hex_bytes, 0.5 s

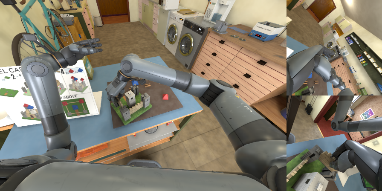R -144 430 318, -15 98 14, -73 -1 -68, 3, tips 17 36 124, 24 56 124, 6 55 125, -14 43 56. L -210 197 436, 98 -3 21, 21 -15 -97, 96, tips 17 13 122, 29 -106 123, 6 -107 125, -18 -107 121. Base. Head 3 52. Camera 591, 0 78 62, 100 0 0

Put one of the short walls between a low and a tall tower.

8157FD86D800800800FFF800800800800800800800800800800800800800800800800800800000800800800800800800800800800800800800800800800800800
